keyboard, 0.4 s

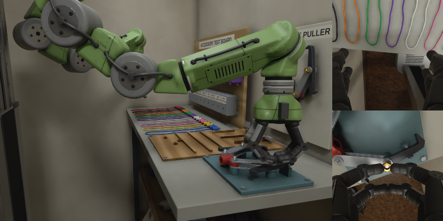R 234 213 522, -1 100 -7, 99 0 -13, 8, tips 18 -12 130, 18 12 131, -18 7 129, -18 -7 129. L -137 139 1199, 0 100 0, 31 0 -95, 126, tips 18 74 147, 18 -74 147, -18 -74 147, -18 74 147. Base. Camera 259, 0 18 98, 100 1 0

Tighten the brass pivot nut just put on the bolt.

R> a10 w6 e37 x8
